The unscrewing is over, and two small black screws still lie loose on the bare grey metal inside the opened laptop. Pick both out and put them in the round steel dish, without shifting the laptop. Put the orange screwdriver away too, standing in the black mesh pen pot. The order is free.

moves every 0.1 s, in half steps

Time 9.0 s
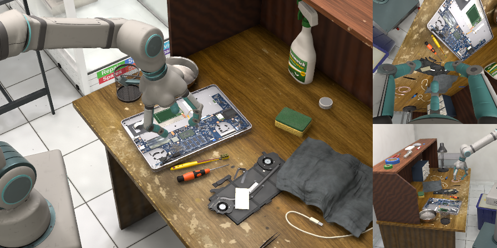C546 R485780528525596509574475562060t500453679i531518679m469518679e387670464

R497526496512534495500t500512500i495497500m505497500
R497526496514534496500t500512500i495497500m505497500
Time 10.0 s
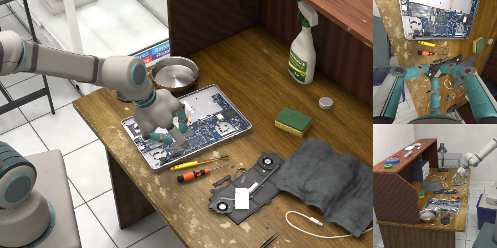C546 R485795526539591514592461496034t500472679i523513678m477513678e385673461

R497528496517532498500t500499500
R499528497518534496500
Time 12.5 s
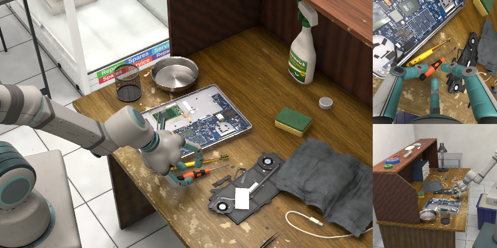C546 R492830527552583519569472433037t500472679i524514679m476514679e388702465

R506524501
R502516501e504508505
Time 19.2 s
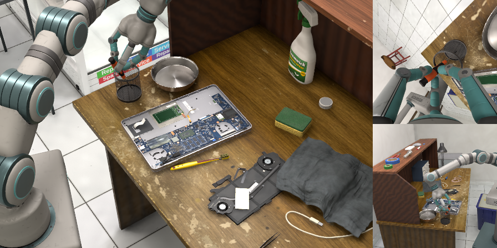C546 R439807616451586485571530436019t500482678i516510678m482511678e420716539

R500518500t499512494i492495495m514487491
R500514500t499511494
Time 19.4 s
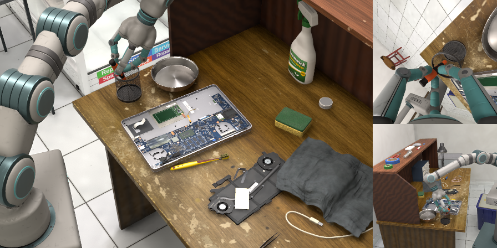C546 R439809616451586486571530436019t500482678i516510678m482511678e420716539

R500506500501500498500t499512494m514486490
hold
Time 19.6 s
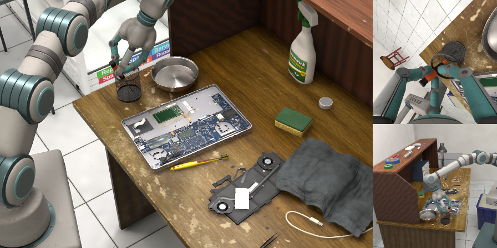C546 R439809616451586486571530436019t500482678i516510678m482511678e420716539

hold
hold
Rt500506497i496498498m507493496
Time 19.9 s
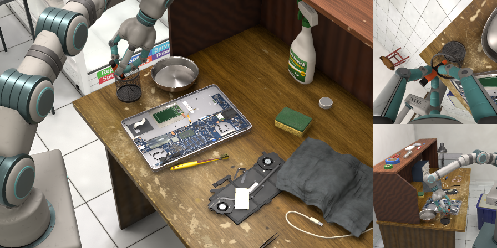C546 R439809616451586486571529436019t500482678i516510678m482511678e420716539

Rt500500499i500501500m501500500
Rt500498500i502501500m498501500
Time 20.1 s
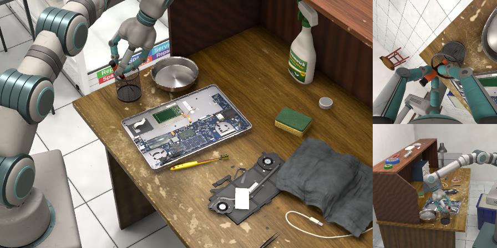C546 R439809616451586486571529436020t500481678i516510678m482512679e420716539

Rt500496500i504502500m496501500
Rt500494500i506503500m495502499
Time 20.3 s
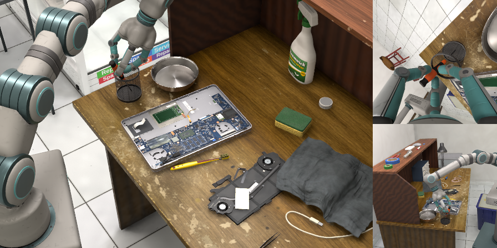C546 R439809616451586486571529436024t500479678i518511678m480512679e420716539

Rt500494501i505503501m495502500
Ri504502501m498501500
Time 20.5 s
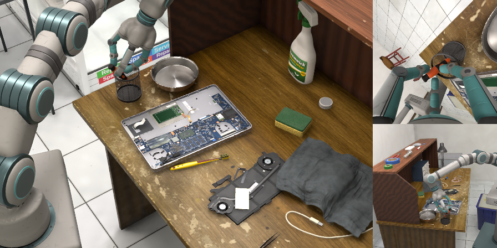C546 R439809616451586486571529436032t500474678i521513678m477514678e420716539

hold
R497494498t500499500
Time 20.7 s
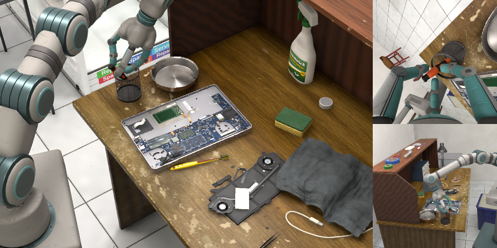C546 R439809616451586486571529436034t500473679i523513678m476514678e420716539

R493484496
R489466496
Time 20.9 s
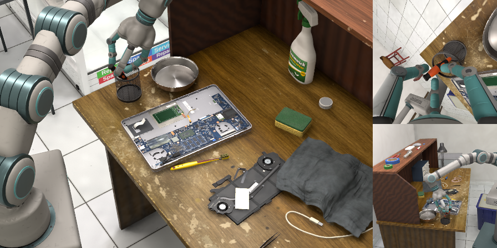C546 R438808615451586486571529436035t500473679i523514679m476514678e420715539

R483448493
R482448492
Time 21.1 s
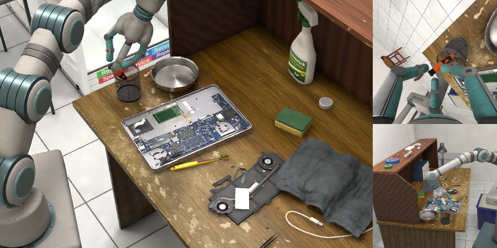C546 R437802615451586486571530436035t500472679i523514679m476514678e418711537

R485460494
R490478497
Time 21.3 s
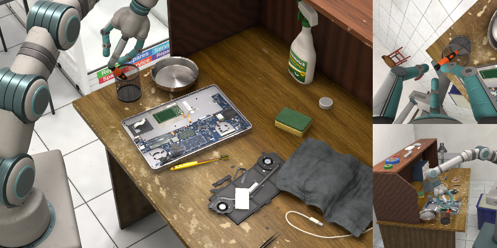C546 R435798614452586486571529436035t500472679i523514679m476514678e417708535

R496490500
hold
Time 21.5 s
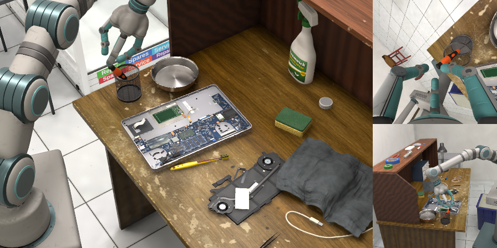C546 R434796614452586486571529436035t500472679i523514679m476514678e417708535

hold
hold
Rt500496502i504502502m496502502
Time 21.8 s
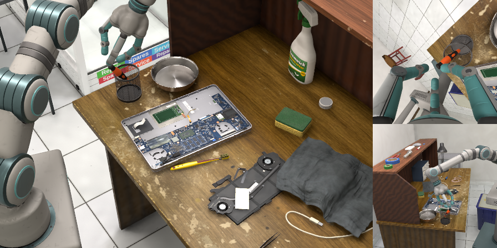C546 R434796614451586486571529436035t500472679i524514679m476514679e417708535

Rt500477506i520512506m480511506
Rt500452507i542524506m457525506
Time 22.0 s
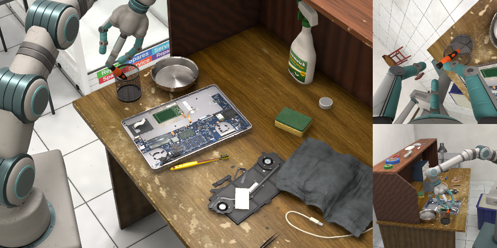C546 R434796614451586486571529436065t500457684i536521683m464521683e417708535

Rt500440501i552530500m445532500
Rt500451494i548527494m454527494
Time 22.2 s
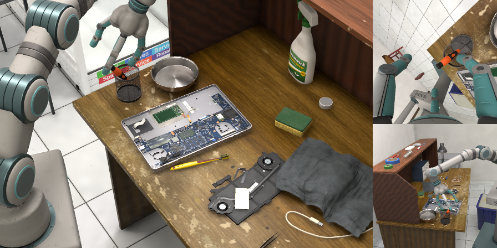C546 R434796614451586486571529436148t500415685i571541685m427542685e417708535

Rt500471493i529517493m473516493
Rt500485496
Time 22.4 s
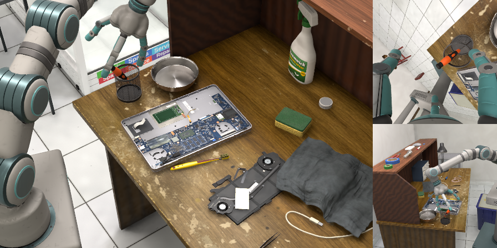C546 R434796614451586486571529436184t500397680i589551680m411552680e417708535

Rt500493498
hold
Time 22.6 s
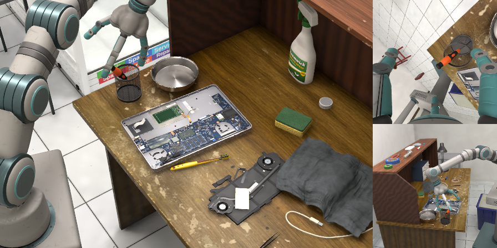C546 R434796614451586486571529436184t500393679i591553679m409553679e417708535

hold
R517500494502496501500t500513500i490494500m510494500
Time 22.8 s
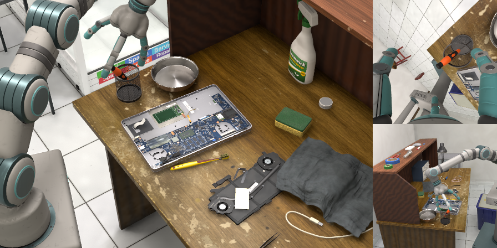C546 R435796614451586486571530436184t500393679i590552679m410552679e417708535

R535500490504492500500
R544502488511484497500t500511499i491494499m509495499
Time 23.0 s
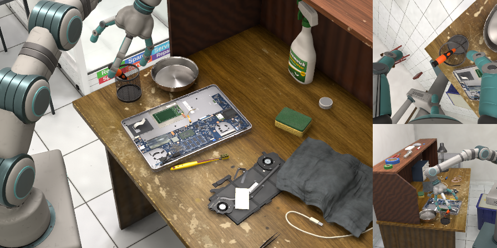C546 R439796613452587486574531440168t500405679i581547679m419547679e418708535

R546502487516474495500t500507499i491495499m508495499
R545502489519470495500t500506500i490494500m509494500
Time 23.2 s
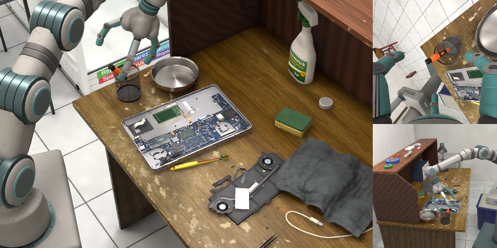C546 R445797611455588487580534451157t500410679i576544679m424544679e420708534

R543502489519470495500t500506500i489494500m510494500
R542502487517470494500t500507500i489494500m510494500
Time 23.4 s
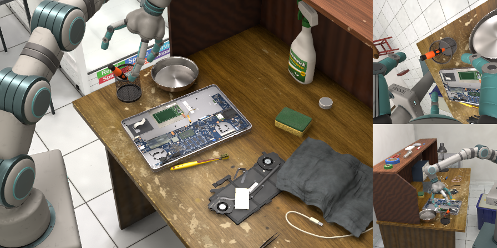C546 R450797610458590489586535463145t500414679i569540679m430540679e421707533

R541504488516470495500t500508500i489494500m510494500
R540502490516470495500t500508500i489494500m510494500
